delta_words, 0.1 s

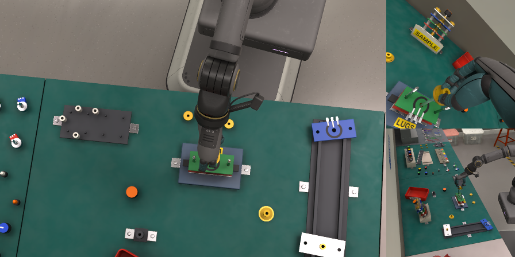R 27 1192 195, 5 100 -4, -28 -3 -96, 8, tips 12 29 104, 18 48 106, 3 50 104. Base. Camera 1344, -1 98 21, 100 1 0

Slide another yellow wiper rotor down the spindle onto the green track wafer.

R right 1 down 6 near 1 close 8t502508498i499493497m500499500
